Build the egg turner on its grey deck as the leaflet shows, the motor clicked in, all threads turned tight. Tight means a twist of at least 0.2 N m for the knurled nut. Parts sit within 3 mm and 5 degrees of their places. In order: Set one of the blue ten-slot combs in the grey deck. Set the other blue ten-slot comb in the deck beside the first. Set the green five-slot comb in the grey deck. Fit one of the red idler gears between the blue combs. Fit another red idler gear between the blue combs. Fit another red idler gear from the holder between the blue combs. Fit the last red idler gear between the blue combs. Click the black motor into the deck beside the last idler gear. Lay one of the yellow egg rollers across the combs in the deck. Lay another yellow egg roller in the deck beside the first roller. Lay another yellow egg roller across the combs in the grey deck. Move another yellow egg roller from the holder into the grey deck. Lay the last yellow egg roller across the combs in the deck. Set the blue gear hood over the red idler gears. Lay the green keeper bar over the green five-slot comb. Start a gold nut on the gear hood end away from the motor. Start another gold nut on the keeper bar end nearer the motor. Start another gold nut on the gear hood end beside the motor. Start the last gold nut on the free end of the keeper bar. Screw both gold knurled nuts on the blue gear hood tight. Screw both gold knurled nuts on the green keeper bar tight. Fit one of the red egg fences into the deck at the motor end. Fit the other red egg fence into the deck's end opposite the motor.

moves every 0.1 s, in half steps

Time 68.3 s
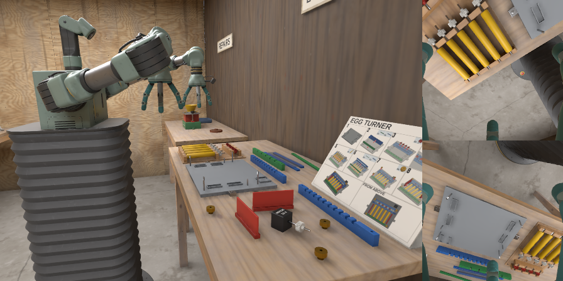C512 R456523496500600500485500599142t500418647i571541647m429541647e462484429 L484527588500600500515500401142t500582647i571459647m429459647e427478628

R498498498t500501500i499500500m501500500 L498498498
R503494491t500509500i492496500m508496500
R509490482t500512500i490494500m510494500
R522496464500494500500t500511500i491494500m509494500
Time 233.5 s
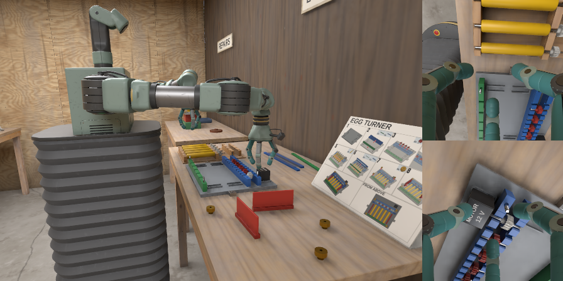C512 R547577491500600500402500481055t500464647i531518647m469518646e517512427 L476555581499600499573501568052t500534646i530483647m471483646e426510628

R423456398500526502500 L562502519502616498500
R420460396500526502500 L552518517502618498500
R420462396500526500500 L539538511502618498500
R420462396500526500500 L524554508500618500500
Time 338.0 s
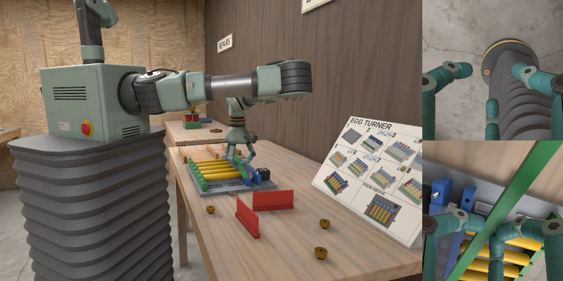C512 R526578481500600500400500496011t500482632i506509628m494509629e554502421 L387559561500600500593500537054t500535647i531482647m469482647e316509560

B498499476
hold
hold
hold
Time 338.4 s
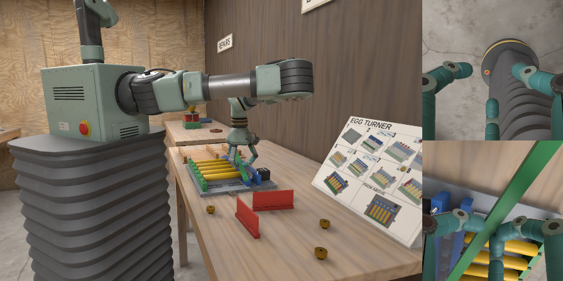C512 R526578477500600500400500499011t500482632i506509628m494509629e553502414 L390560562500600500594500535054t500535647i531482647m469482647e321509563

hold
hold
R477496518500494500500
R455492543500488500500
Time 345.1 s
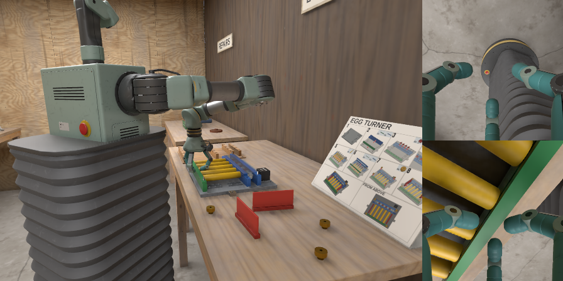C512 R484591507500600501403501476031t500474632i518513631m482513632e543509475 L390560561500600500594500535054t500535647i531482647m469482647e320509563

hold
Ri502500501
hold
Ri501500500
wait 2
R500488498
R500476498
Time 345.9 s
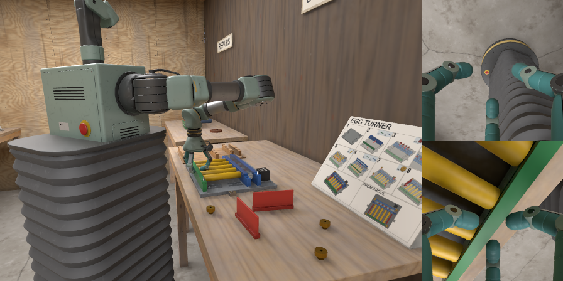C512 R484590507500600501403501476034t500474632i521513632m479513632e543509475 L390560562500600500594500535054t500535647i531482647m469482647e320509563

R500460498e503468495
R499454496e501464496
R500462498e503468495
hold
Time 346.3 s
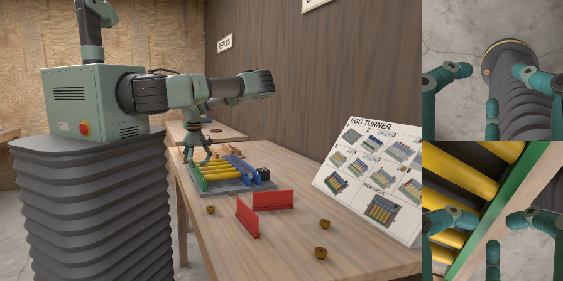C512 R484584507500600502403501476034t500474632i521513632m479513632e543504475 L390560562500600500594500535054t500535647i531482647m469482647e320509563

hold
hold
hold
Rt500498502i502501502m497501502
Rt500486511i513507511m487507511
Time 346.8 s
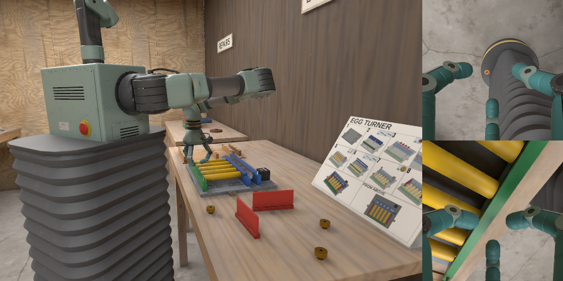C512 R484583507500600501403501476036t500473634i522513633m478513633e543503475 L390560561500600500594500535054t500535647i531482647m469482647e320509563

Rt500470515i531517516m469517516
Rt500456513i541523513m459523513
Rt500458504i537521504m463521504
Rt500471498i523514498m477514498
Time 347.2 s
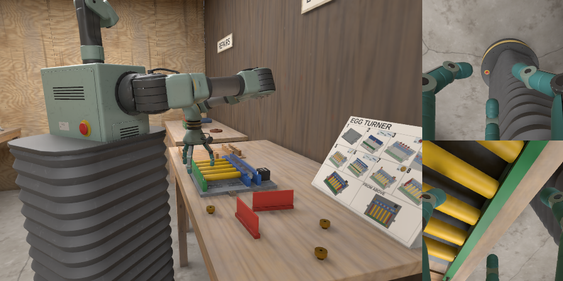C512 R484583507500600501403501476132t500426649i564537649m436537648e543503475 L390560562500600500594500535054t500535647i531482647m469482647e320509563

Rt500486497
hold
Rt500499500
Rt500502500i499499500m502499500
R507490493t500515500i491495500m509494500
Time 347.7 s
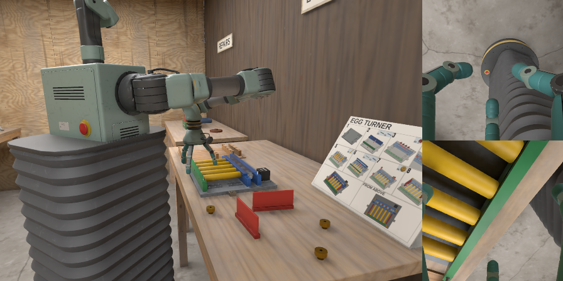C512 R484583507500600501403501476142t500419646i570540647m431540646e543503475 L390560562500600500594500535054t500535647i531482647m469482647e320509563

R516478489500498500500t500513500i490494500m511493500
R540472476500486500500t500511500i491494500m510494500
R565474464500468500500t500506500i491495500m510494500
R590482449500452500500t500505500i491495500m510494500
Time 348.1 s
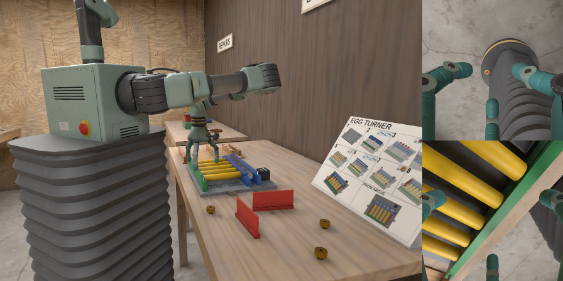C512 R491579504500600501406501466115t500434647i557533647m444532647e546500468 L390560562500600500594500535054t500535647i531482647m469482647e320509563

R609490438500440500500t500505500i491495500m510494500
R618496432500434500500t500505500i491495500m510494500e537476353
R621500429500432500500t500507500i491494500m511494500e528480349
R622502431500430500500t500508500i490494500m511494500e519492348
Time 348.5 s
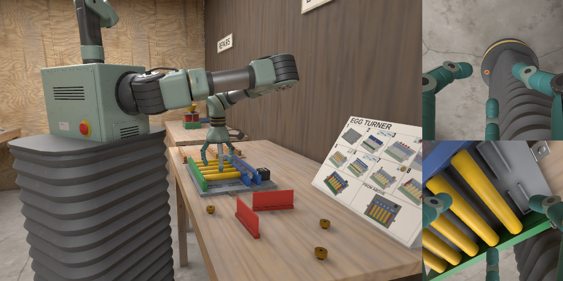C512 R510579493499600501424500435092t500441647i546527647m457525647e553496445 L390560561500600500594500535054t500535647i531482647m469482647e320509563

R622502431500430500500t500508500i490494500m510494500e510512352
R624502431500430498500t500508500i490494500m510494500e502532355
R624502431500430498500t500508500i490494500m510494500e494536367
R624502431500428498500t500508500i489494500m511494500e488538376
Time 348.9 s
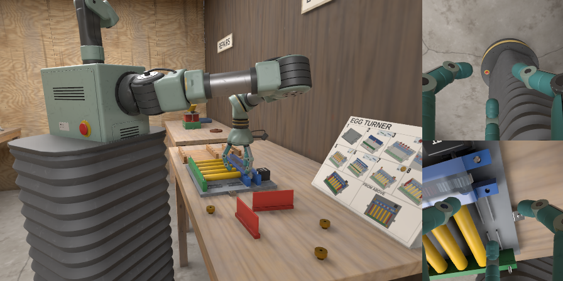C512 R530579482499600501454500411068t500451647i535520647m468518647e554500421 L390560561500600500594500535054t500535647i531482647m469482647e320509563

R624500431500428498500t500511500i489494500m509495500e482532391
R624502431500428498500t500512500i495497500m505497500
R624502431500430498500t500512500i495497500m503498500
R622508431500430498500t500512500i496498500
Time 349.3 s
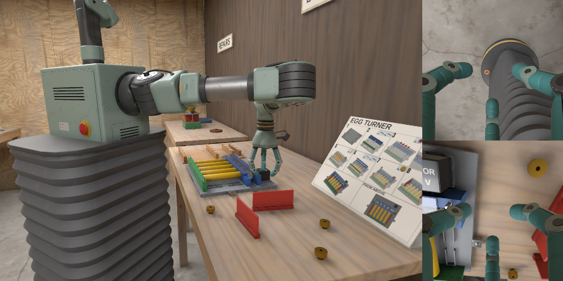C512 R551580471499600501491501400047t500465647i527515647m475514647e550504404 L390560561500600500594500535054t500535647i531482647m469482647e320509563

R618516432500430498500t500507498i488493496m511494496
R598532444500442498500t500501500i498499500m501500500
R570550459500458498500t500507498i492496497m507496497
R540546476500476498500t500520493i480489489m519489489
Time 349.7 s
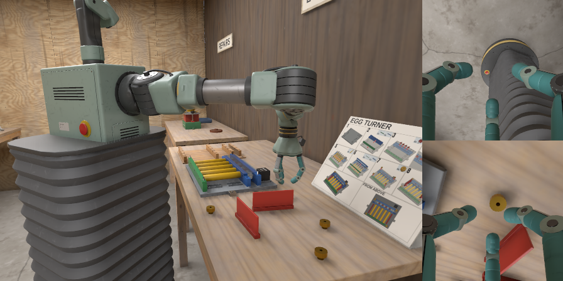C512 R566585463499600500521501402032t500472646i519511645m481511645e548508397 L390559561500600500594500535054t500535647i531482647m469482647e320509563

R518530489t500502501i503502501m496502502
R505512495m491505503
Rm486508506
Rt500496501m493504502
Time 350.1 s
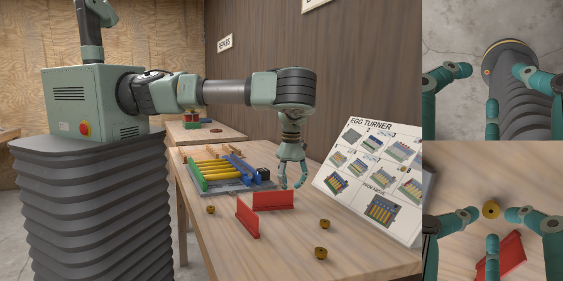C512 R567588462499600500524500403037t500473647i522513646m477513646e548508397 L390560561500600500594500535054t500535647i531482647m469482647e320509563

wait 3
R498496500
R496496501i501500500
hold
hold
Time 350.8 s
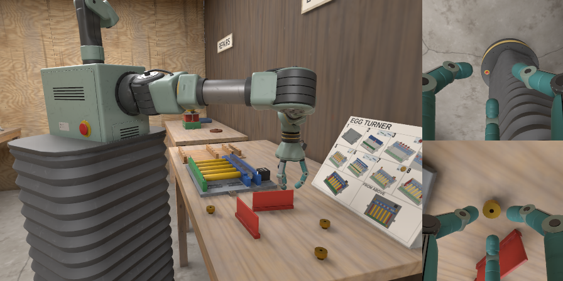C512 R567588462499600500524500403040t500472647i524514647m476514646e548508397 L390560561500600500594500535054t500535647i531482647m469482647e320509563

hold
R500512500500498500500
R500526500
R500538500
